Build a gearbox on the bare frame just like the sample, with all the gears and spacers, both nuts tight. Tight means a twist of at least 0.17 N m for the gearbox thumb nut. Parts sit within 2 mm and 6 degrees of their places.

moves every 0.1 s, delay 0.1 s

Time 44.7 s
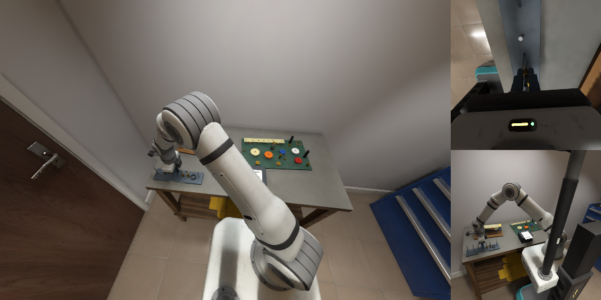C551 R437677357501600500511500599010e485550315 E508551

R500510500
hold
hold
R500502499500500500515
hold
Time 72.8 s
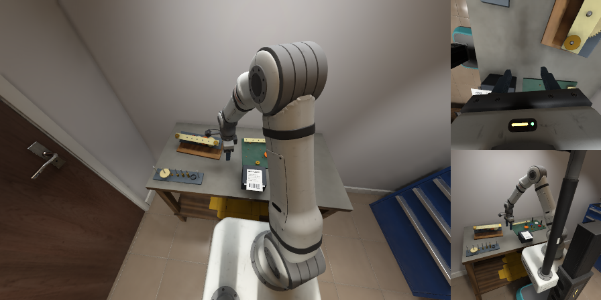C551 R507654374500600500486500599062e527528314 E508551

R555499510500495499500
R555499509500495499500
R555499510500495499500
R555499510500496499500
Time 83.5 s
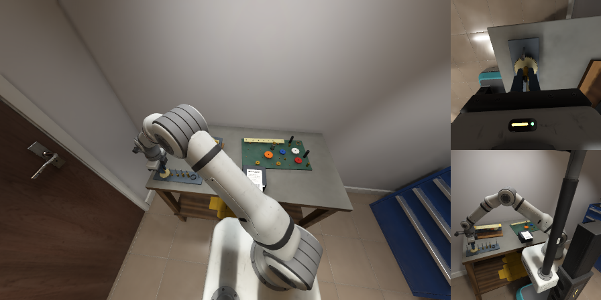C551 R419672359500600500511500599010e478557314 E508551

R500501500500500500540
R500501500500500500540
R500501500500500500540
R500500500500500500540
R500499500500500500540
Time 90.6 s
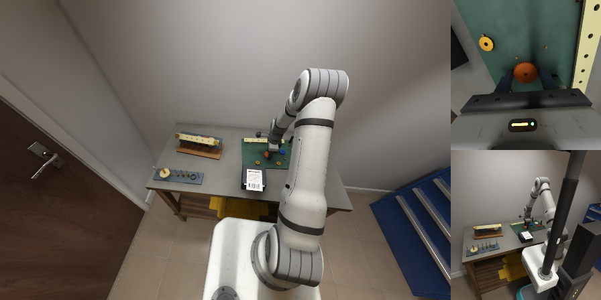C551 R567680392500600500514500599051e558547337 E508551

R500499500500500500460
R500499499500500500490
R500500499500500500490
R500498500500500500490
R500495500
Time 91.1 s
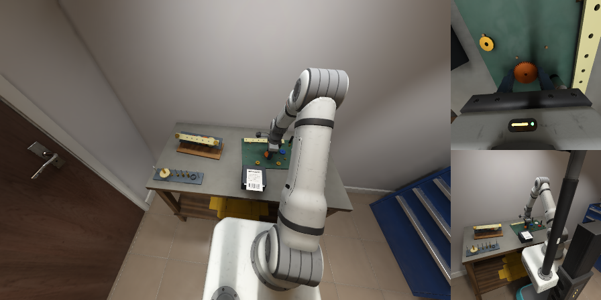C551 R567680391500600500514500599048e558547337 E508551

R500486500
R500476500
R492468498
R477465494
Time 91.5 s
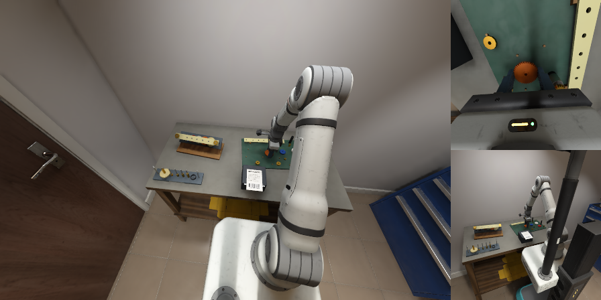C551 R567675391500600500514500599048e557543334 E508551

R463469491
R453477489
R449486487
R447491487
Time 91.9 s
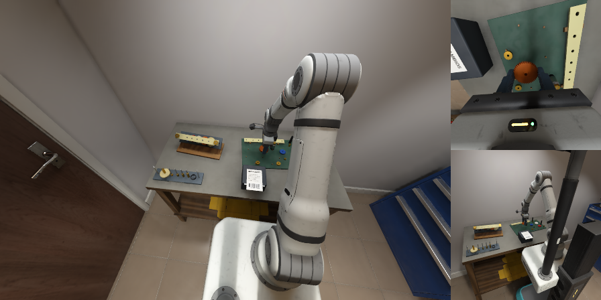C551 R554662388500600500514500599048e549535326 E508551

R447493487
R447493487500499500500
R447493487
R446493487
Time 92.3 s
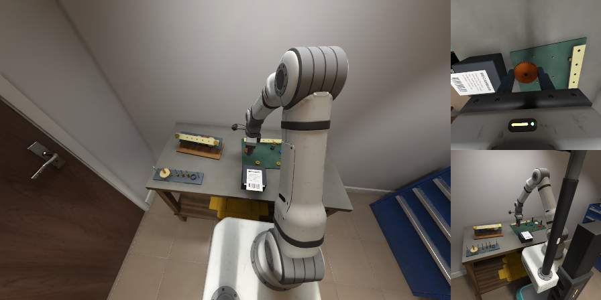C551 R532659383501600500514499599048e538531321 E508551

R447494487499499501500
R447494488
R447494488
R446493487
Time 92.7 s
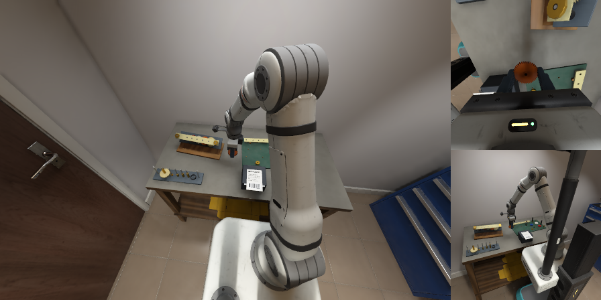C551 R509656377501600500513500599048e527530317 E508551

R447493487
R447493487
R447494487
R446494487500499501500
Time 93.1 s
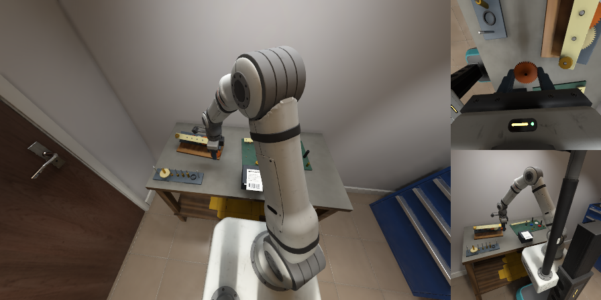C551 R487653372500600500513500599048e517530313 E508551

R447494487
R447494488
R447493488
R446493487
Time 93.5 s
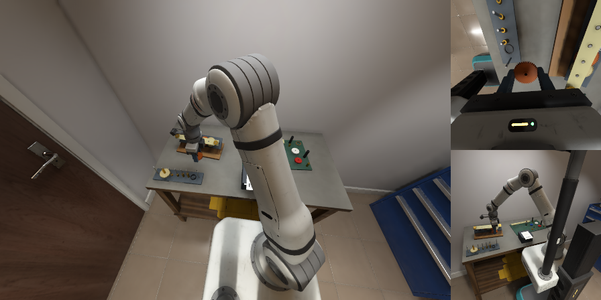C551 R464651366500600500512500599048e507532310 E508551

R447494487
R447496487500499500500
R450502488
R456513489
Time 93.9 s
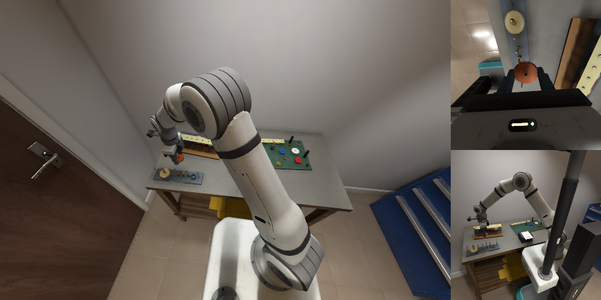C551 R442648361500600500512500599048e496537308 E508551

R470520493
R486523497
R497519500
R501512500
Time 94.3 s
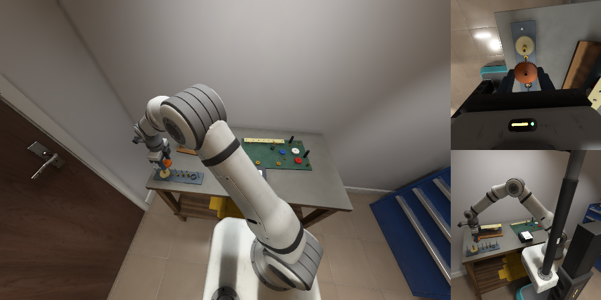C551 R429655358500600500511500599048e487544309 E508551

R500506500
R500503500
hold
hold
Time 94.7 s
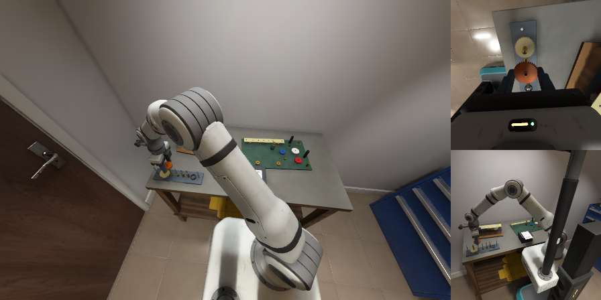C551 R428659358500600500511500599048e486546310 E508551

hold
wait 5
R500502500
R500505500
R500506500
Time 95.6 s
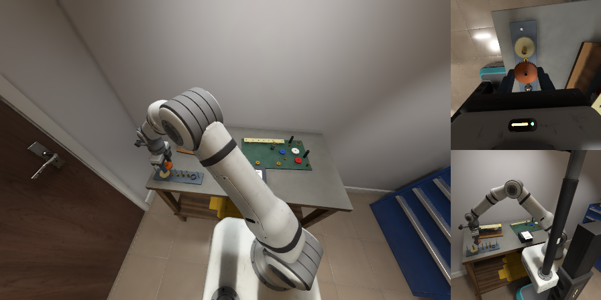C551 R428660358500600500511500599048e486546311 E508551

R500504500
R500503499
R500504499
hold
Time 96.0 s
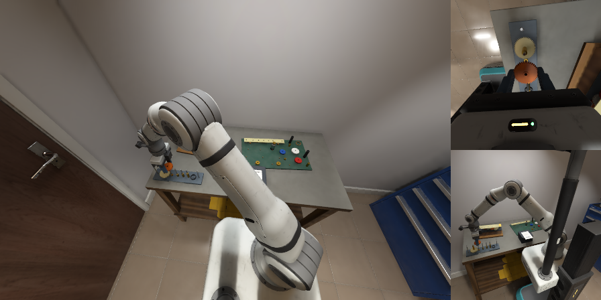C551 R428662358500600500511500599048e485547311 E508551

hold
hold
R500505500
R500512500
R500520500
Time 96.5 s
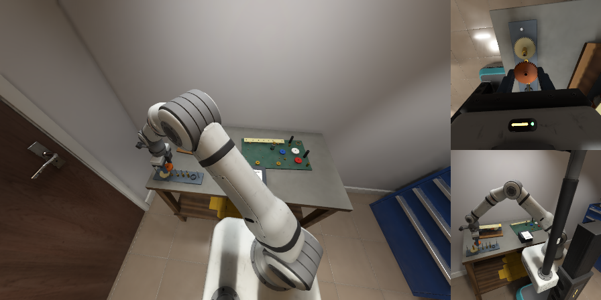C551 R428663358500600500511500599048e485547311 E508551

R500525500
R501525500
R500522500
R500515500
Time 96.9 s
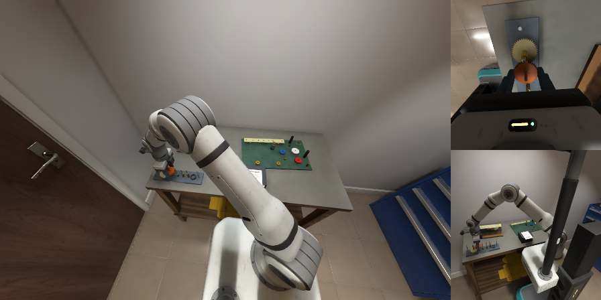C551 R428672358500600500511500599048e482552314 E508551

R500508500
hold
hold
hold
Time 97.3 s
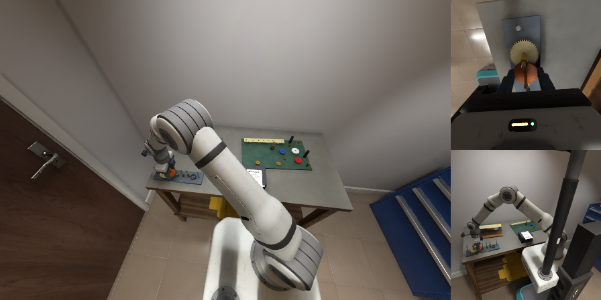C551 R428676358500600500511500599048e481554315 E508551

R500501500500500500510
hold
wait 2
R500499500
R500493500
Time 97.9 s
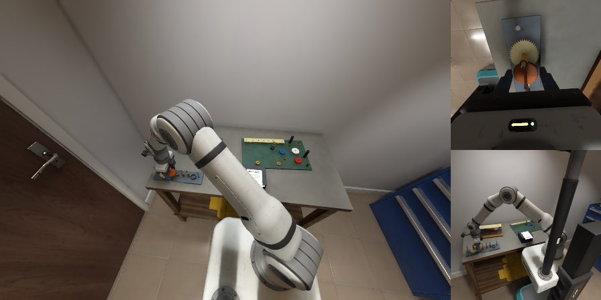C551 R428677358500600500511500599058e481555315 E508551

R501485500
R503471500
R507461500
R523463502
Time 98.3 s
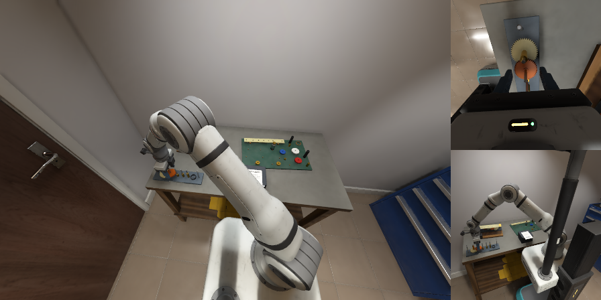C551 R429671358500600500511500599058e483551313 E508551

R541472504
R553484504
R556493504
R556498504
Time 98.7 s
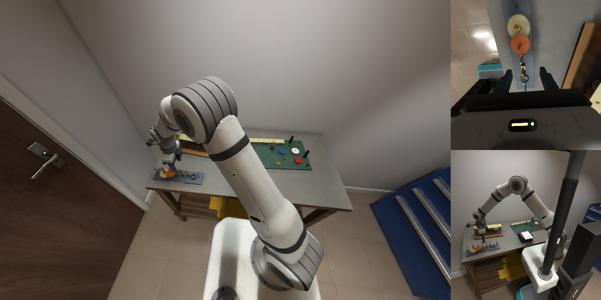C551 R443659359499600500511500599058e494539310 E508551

R557500505
R557500505
R557500505500499499500
R557500504
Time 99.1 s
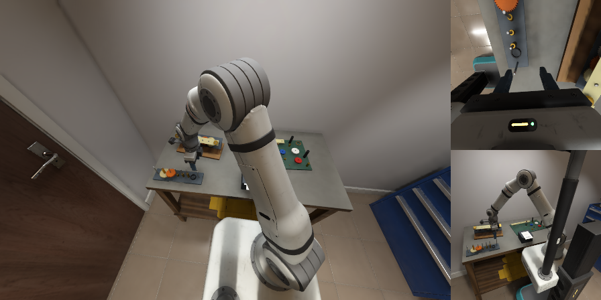C551 R467658361499600500511500599058e507532311 E508551

R557501504
R557501505
R557500505
R557500505
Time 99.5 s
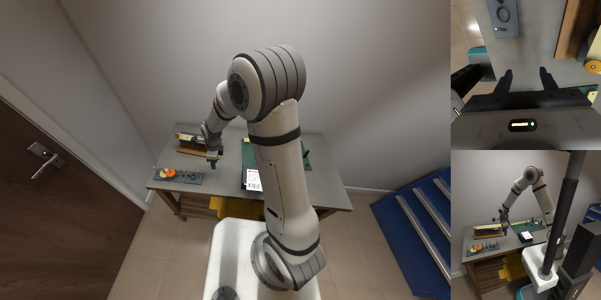C551 R491659363500600500510500599058e519528311 E508551

R557500505
R557500505
R557500505500499500500
R557500505
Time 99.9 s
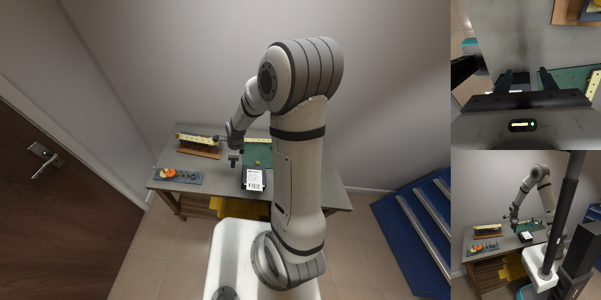C551 R515659365500600500510500599058e530526312 E508551

R557501505
R557501505
R557501505
R557500505
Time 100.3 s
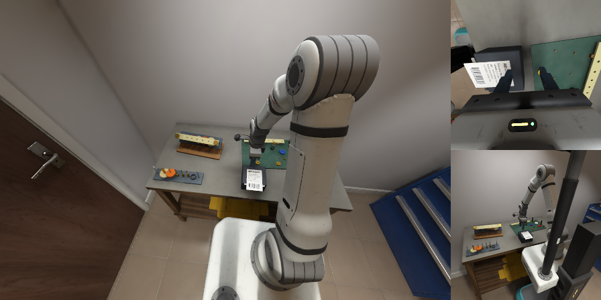C551 R539659367499600500509500600058e542525312 E508551

R557500505
R557500505
R558501506
R558501506500499499500
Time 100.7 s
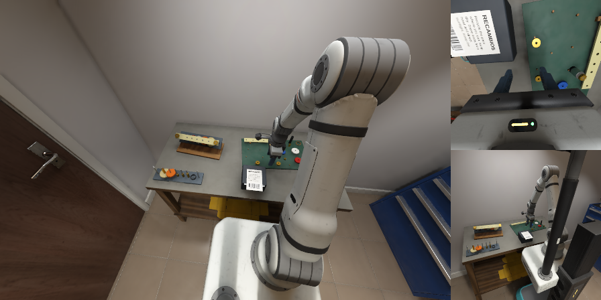C551 R563659369499600500509500600058e553527314 E508551

R557501505
R557500506
R558501506
R558501506
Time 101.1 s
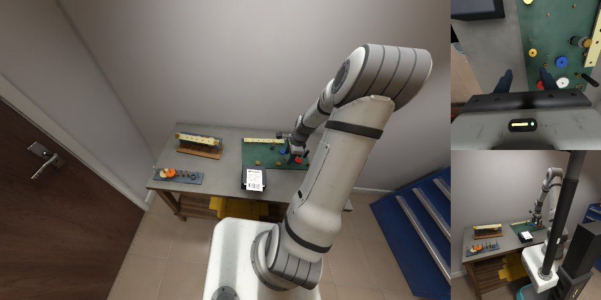C551 R587659371499600500508500600058e565530316 E508551

R557502505
R554506505
R549511504
R534517503
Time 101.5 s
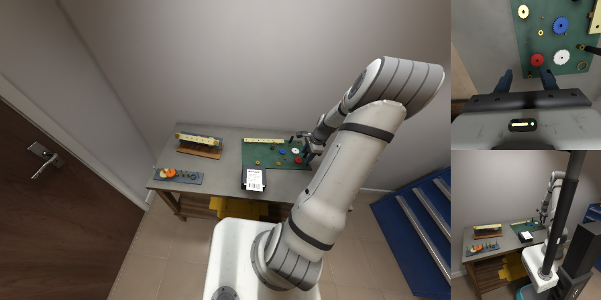C551 R611661373499600500508500600058e578536318 E508551

R518520501
R506516501
R501510500
R499505500
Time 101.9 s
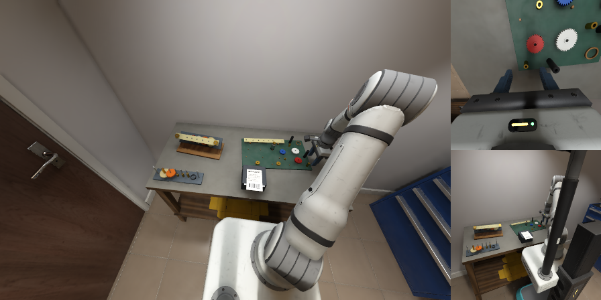C551 R621668374500600499508501600058e585542321 E508551

hold
hold
R500500500
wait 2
R500506500500500500467
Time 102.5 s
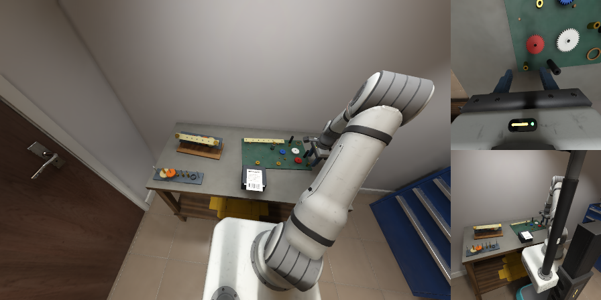C551 R621669374500600500508500600058e585543322 E508551

R500513499
R500521499
R500523500
R500519500
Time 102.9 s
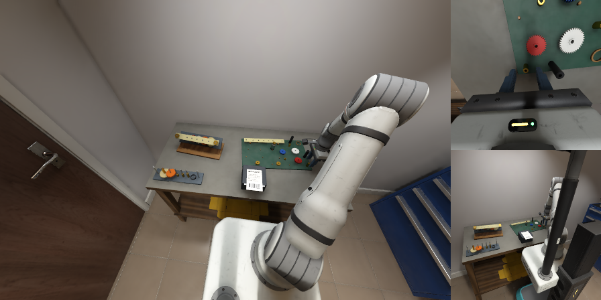C551 R621674374500600500508500600037e586545324 E508551

R500511500
hold
hold
hold
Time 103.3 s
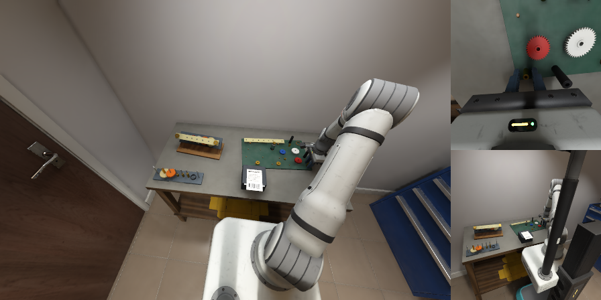C551 R621680374500600500508500600025e588549326 E508551

hold
R500500500500500500475
hold
hold
hold
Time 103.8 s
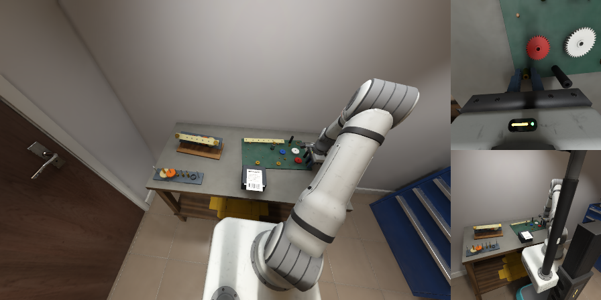C551 R621680374500600500508500600015e588549326 E508551

hold
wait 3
R500496500
R500490500
R498479500
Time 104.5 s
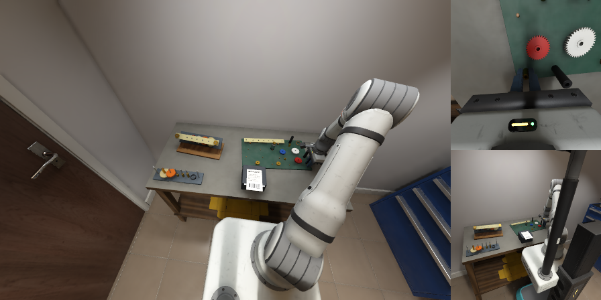C551 R621680374500600500508500600011e588548326 E508551

R493470499
R478467498
R461471496
R449479495
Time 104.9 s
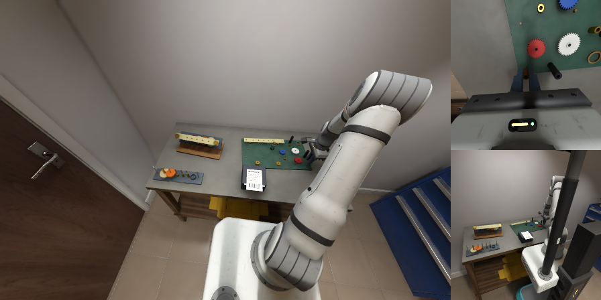C551 R617669373500600500508500600011e582541322 E508551

R445487495
R444493495
R443495495
R442495495
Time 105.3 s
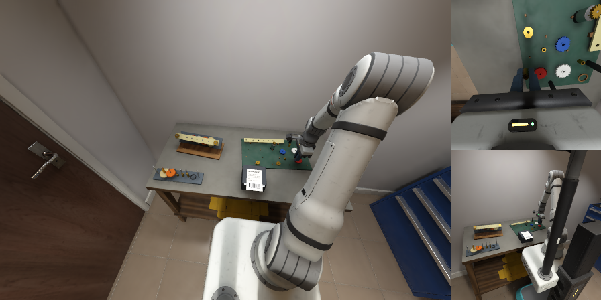C551 R595662371500600500508500600011e569532318 E508551

R443495496
R443495496
R443495495
R442495495500501501500
